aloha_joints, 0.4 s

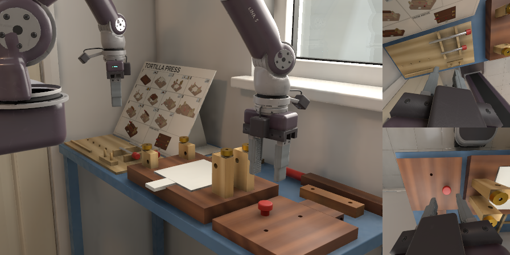R joints 17 40 29 78 1 35 153, 481 -312 120, -2 1 -100, -17 99 1, 48. L joints 13 24 31 90 1 35 -39, 449 278 181, 0 -1 -100, -43 -90 1, 36. Torso joints 758. Base. Camera -123 -876 409, 58 78 -24, 80 -59 -1
[0.230, 0.426, 0.538, 1.576, 0.015, 0.603, -0.683, 0.38, 0.288, 0.692, 0.502, 1.360, 0.009, 0.606, 2.676, 0.51, 0.758, 0.000, 0.000, 0.000]

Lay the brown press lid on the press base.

[0.339, 0.458, 0.499, 1.516, -0.003, 0.670, -0.348, 0.38, 0.285, 0.788, 0.529, 1.311, -0.002, 0.520, 2.700, 0.54, 0.758, 0.000, 0.000, 0.000]
